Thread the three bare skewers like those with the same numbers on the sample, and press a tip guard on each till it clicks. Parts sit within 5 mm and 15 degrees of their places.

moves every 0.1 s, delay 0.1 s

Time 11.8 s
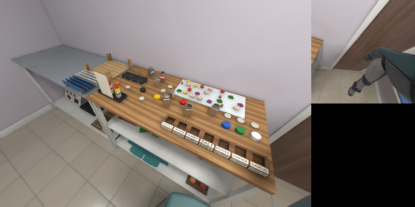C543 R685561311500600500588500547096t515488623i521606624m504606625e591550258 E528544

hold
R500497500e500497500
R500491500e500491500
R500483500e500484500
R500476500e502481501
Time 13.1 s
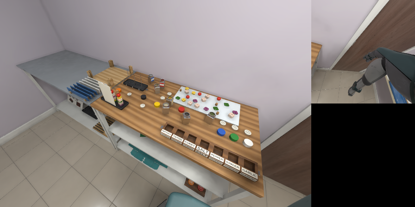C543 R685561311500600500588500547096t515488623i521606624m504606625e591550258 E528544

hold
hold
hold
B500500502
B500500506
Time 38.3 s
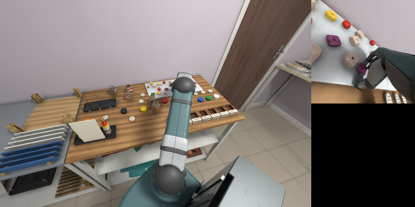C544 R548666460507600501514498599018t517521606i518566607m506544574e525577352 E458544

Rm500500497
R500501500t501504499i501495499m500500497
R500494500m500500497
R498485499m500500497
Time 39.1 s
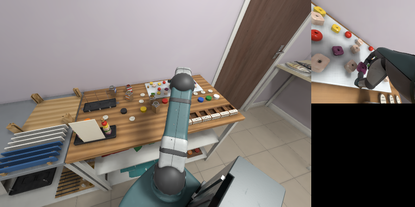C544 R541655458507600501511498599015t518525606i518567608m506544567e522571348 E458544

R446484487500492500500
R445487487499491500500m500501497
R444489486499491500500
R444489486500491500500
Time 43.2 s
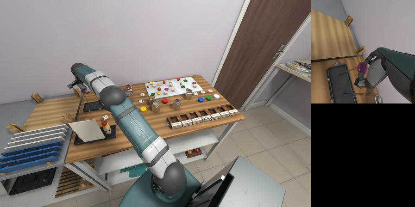C544 R370630411503600506422499563016t517526606i518568608m506545563e457575331 E458544

R497505496500499500500
R499506499
R500506500
R500509500
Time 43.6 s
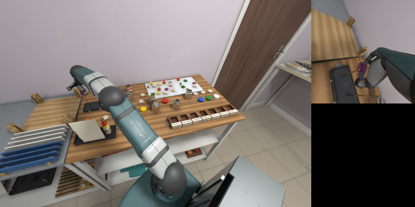C544 R369633410503600507422498562016t517526606i518568608m506545563e456575330 E458544

R501511500500501501500
R501509500498504502500
R501505500495508504500
R501505500493512506500
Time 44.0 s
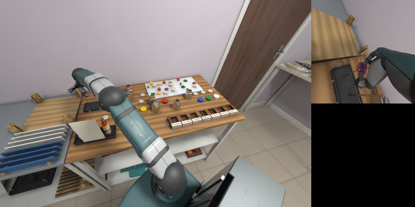C544 R369636409501600504424498565016t517526606i518568608m506545563e456575330 E458544

R501504500493514508500
R501503500493514509500
R501504500493514509500
R500504500494514509500
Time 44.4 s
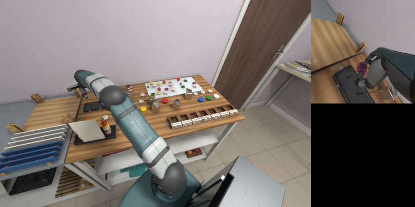C544 R369638409490599495439498579016t517526606i518567608m506545563e457574330 E458544

R501503500494514509500
R501504499494513510500t499502499i501494497
R501509500495512509500
R500521500497507506500
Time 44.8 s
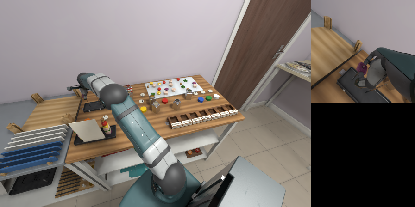C544 R368640409474596490457498590015t517526606i518567607m506545563e459571329 E458544

R500535500
R500544500500500500500
R500543500
R500536501
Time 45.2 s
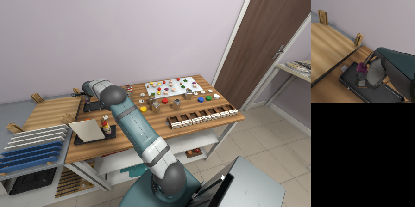C544 R368654409471595489460498592016t517525606i518567607m506545563e457574331 E458544

R500528501t500502500i501495499
R500517500t500501500i500498500
R500507500t500499500i500501500
Rt500497500i500503500
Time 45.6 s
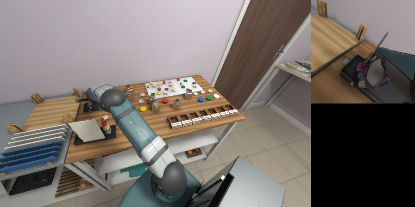C544 R368664409471595489460498592016t517525607i518567607m506545563e455579333 E458544

Rt499494500i499505499
Rt499493501i499507500m500499505
Rt499493500i499505500m500499506
Rm500500506
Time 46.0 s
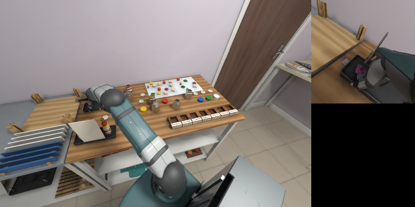C544 R368664409471595489460498592023t517520607i517574607m506544565e455579333 E458544

Rm500500506
R501501500t498494500i499502500m500500505
R501494500m500499504
R501484500m500500502
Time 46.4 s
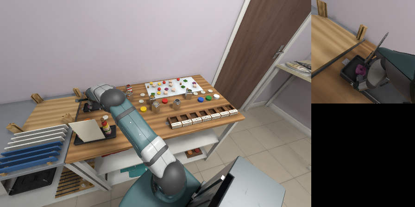C544 R368663409471595489460499592030t515515607i516576607m506544573e455579333 E458544

R500466500t500499499
R500453500t501502499m500500501
R500448500
R501451501
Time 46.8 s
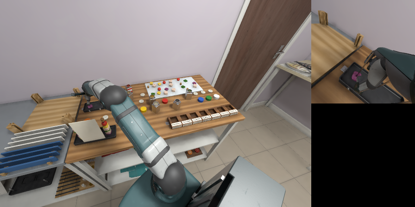C544 R368649409471595489460498592030t515515607i516577607m506544574e457574331 E458544

R501462501t500501500
R504474501
R515486505500501499500
R529492509501502499500
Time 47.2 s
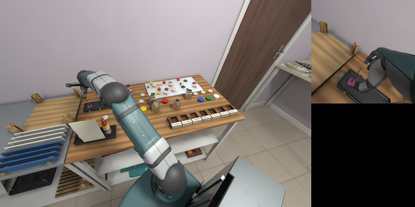C544 R370634409471595490461498592028t516517607i516577607m506543574e460569328 E458544

R543494513501504498500
R550494514501504498500
R553494515501505497500
R554493517501505497500
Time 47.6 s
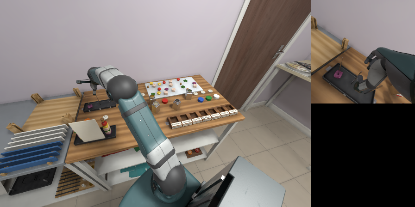C544 R388632415473596493466497594028t516517607i516577607m506543574e468561327 E458544

R554493517501505497500
R555493517501505497500
R555493517500506497500
R555494517500506497500
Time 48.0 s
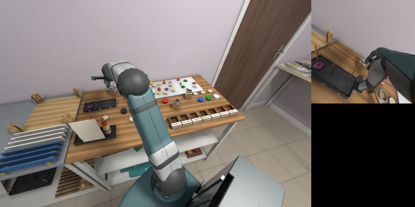C544 R411629422476597497473497596028t516517607i516577607m506543574e479554325 E458544

R555494517501506497500
R555493517501506497500
R555494517500506497500
R555496518500506497500
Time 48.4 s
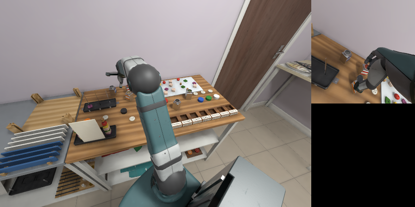C544 R434626429480598500482497598028t516517607i516577607m506543574e487551324 E458544

R555498518500506497500
R555500517500506497500
R555504517500506497500
R555508517500506497500
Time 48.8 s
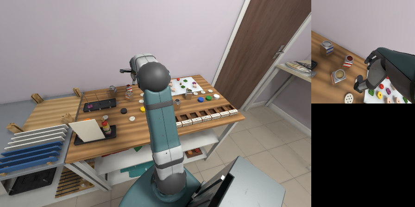C544 R456625436484599501491497600028t516517607i516577607m506543574e494549326 E458544

R554514516500506497500
R552520515500506497500
R547529514500505497500
R540537513500503497500
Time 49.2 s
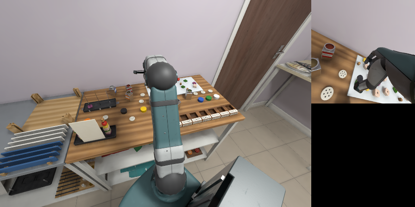C544 R478632443488599502500498600028t516517607i516577607m506543574e500551330 E458544

R530543509500502497500
R521545506500500497500
R512538503
R506528501500499499500
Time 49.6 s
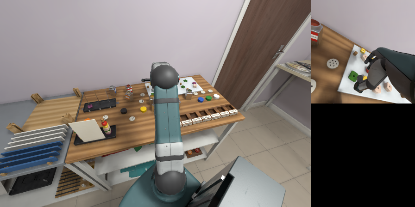C544 R489650446492600502502498600028t516517607i516577607m506543574e503557338 E458544

R502515500
R501506500
R500502500500500500500
R500500500
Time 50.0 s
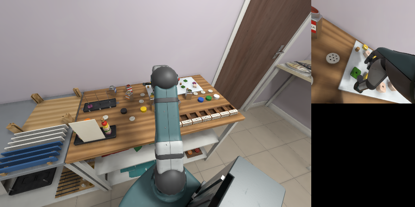C544 R490656447493600502501498600028t516517607i516577607m506543574e503560341 E458544

hold
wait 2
R500501500
R499508500
R499516500
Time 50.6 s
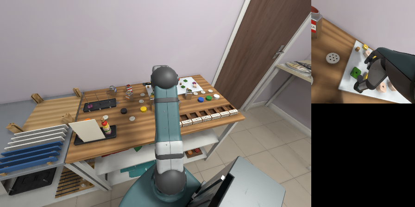C544 R490658447493600502501498600028t516517607i516577607m506543574e503561341 E458544

R499521500
R500522500t501506500i500495501
R500515500
R500507500i501495500
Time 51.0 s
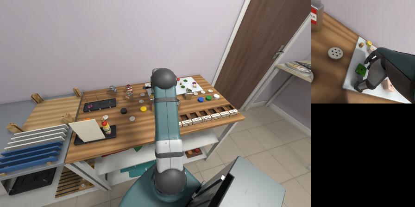C544 R490665447493600502501498600025t516519607i516575608m506543574e503564344 E458544

Ri501495500
Ri501495500
Ri501495500
Rt500497500i500499500
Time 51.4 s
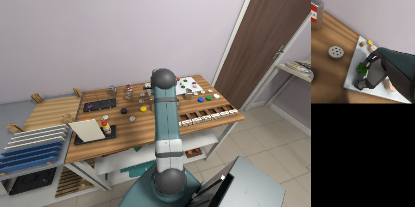C544 R490666447493600502501498600019t516522607i517569608m506543574e503564344 E458544

Rt500500499i500498499m500500499
Rt500503499i500497498m500500497
Ri500496498
Rt501505500i501495499m500500497
R500500500m500500497
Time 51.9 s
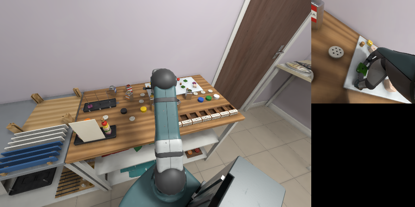C544 R490666447493600502501498600017t516523606i517567607m506543572e503564344 E458544

R500494500i501494499m500500497
R498485500t500504499m500500497
R491471498500498500500m500500497
R481462494500496500500
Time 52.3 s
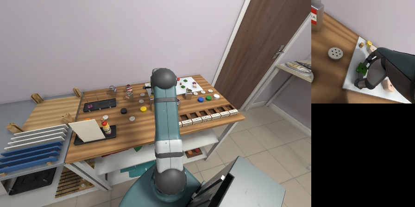C544 R489662446493600502501498600016t517524607i517567608m506543568e502561342 E458544

R469462491500495500500m500500497
R459468488500493500500
R453474487500492500500m500500497
R450479486500491500500
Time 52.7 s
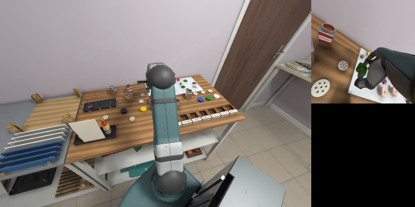C544 R478648443493600502493498600016t517524607i517567608m506544565e499556336 E458544

R448483486500491500500
R447485486500491500500m500502499
R446487485500491500500
R446488484500490500500
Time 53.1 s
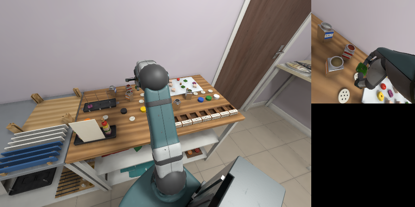C544 R454639436493600501478498598016t517524607i517567608m506545563e491554331 E458544

R446488484500491500500
R445488485500491500500
R445488485499491500500
R445488485500491500500
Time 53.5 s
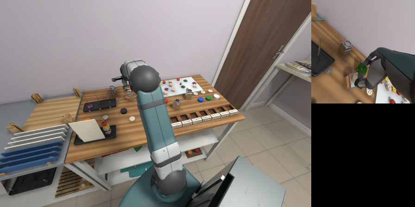C544 R434635431493600500466498594017t517524607i517567608m506545563e486554329 E458544

R447489484500491500500
R448489484500492500500
R451490486500493501500
R456492487500493501500
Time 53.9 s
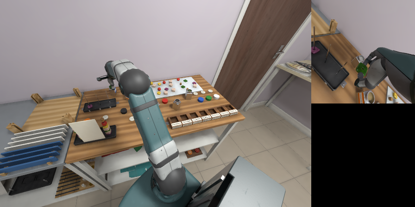C544 R412630424494600498454499589017t517524607i517567608m506545563e478557329 E458544

R464495489500494500500
R471499491500496500500
R479503494500497501500
R486505495
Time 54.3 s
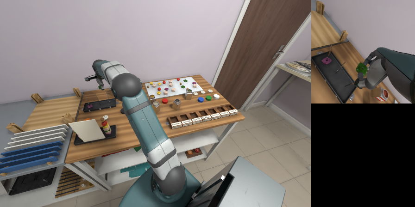C544 R396628419494600497446499584017t517524607i517567608m506545563e470562329 E458544

R493504498
hold
hold
R500500499
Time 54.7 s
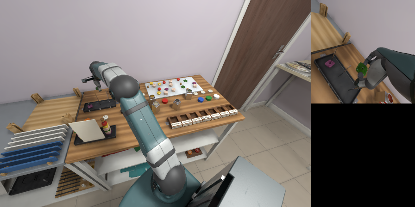C544 R393629419493600498446498584017t517524607i517567608m506545563e469562329 E458544

hold
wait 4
R501500501
hold
hold
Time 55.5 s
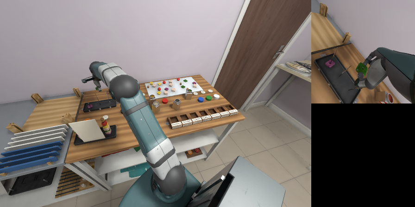C544 R393629419493600498446498584017t517524607i517567608m506545563e469562329 E458544

hold
R495500496500498500500
R490501492
R486502489500497500500
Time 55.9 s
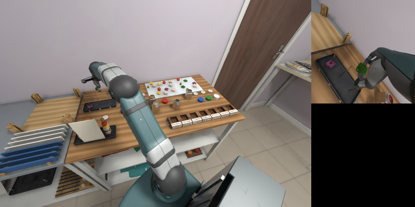C544 R392630418493600498445498583017t517524607i517567608m506545563e469562329 E458544

R486502489500497500500
R490502493500498500500
R495503496
R498504499
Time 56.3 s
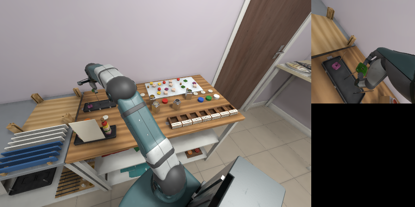C544 R387631414493600497442498581017t517524607i517567608m506545563e467563328 E458544

R500504500
R500504500
R500505500
R500507500
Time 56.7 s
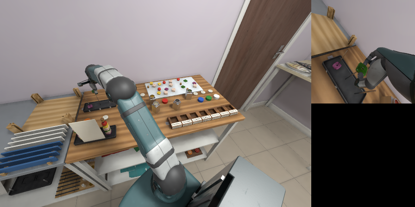C544 R387632414493600497442498581017t517524607i517567608m506545563e467563328 E458544

R500510500t499503498
R501509500498505503500
R501507500496509506500
R501506500495512508500
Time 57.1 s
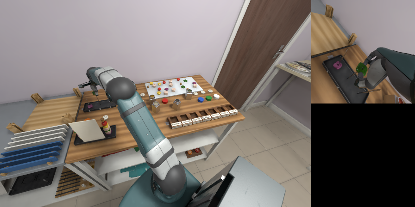C544 R387636414490599496446498584017t517524607i517567608m506545563e467564329 E458544

R501507500495513510500
R502509500496513510500
R502512500496511509500
R501524501497507505500
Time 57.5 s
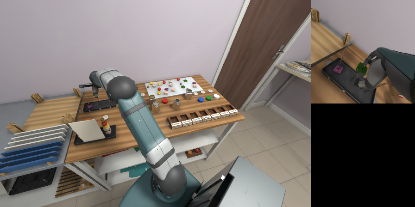C544 R387639414476597492463498593017t517524607i517567608m506545563e468563328 E458544

R501537501499503502500
R501543501
R501543500
R501537500
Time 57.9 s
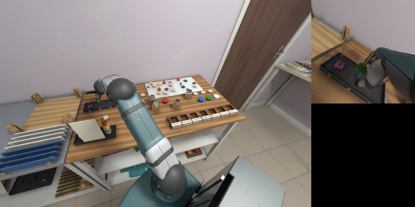C544 R387654414472596492467498594017t517524607i518567608m506545563e466566331 E458544

R501529501i500496498
R501517501t499501499i500498499
R501508500t500499500i500501500
Rt500497500i500503500
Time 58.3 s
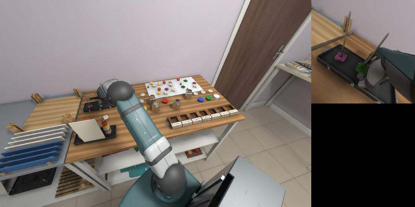C544 R387664414472596492467498594017t518524607i517567608m506545563e464571334 E458544

Rt499495500i500505500
R499502499t497491501i499510500m500499505
Rt497492500i499507500m500498507
R499502499t496493500i499504500m500498507
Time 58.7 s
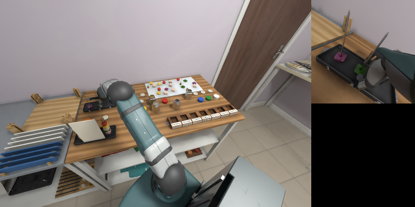C544 R386664414472596492467498594027t517518607i517576608m506544567e463571334 E458544

R500501499t497495499m500500506
R500495499t498496499m500500505
R500486499i500499500
R500470500t501501499
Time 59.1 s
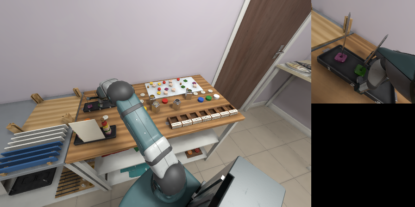C544 R387662414472596492467499594031t514514607i516576608m506544573e464571333 E458544

R500459500t502503499
R500452500t502503499
R500451500
R500453500
